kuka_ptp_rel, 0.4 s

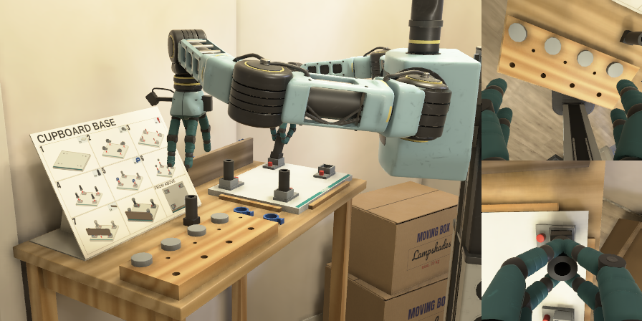R joints 77 88 -85 74 -82 74 -84, 436 -591 79, 17 8 -98, -34 -93 -13, 0, tips 20 -3 130, 19 6 131, -19 7 131, -19 -6 131. L joints 97 31 -85 86 -84 100 -35, 513 122 208, 0 0 -100, 0 -100 0, 112, tips 19 66 131, 19 -66 131, -19 -66 131, -19 66 131. Torso joints 735. Base. Camera 147 1212 512, 22 -94 -27, -97 -23 0

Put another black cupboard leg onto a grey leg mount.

R: PTP_REL {A1 0.54, A2 -5.04, A3 -0.03, A4 -3.55, A5 -4.34, A6 4.53, A7 2.77}
L: PTP_REL {A1 0.03, A2 0.06, A3 0.02, A4 0.17, A5 0.02, A6 0.01, A7 0.11}
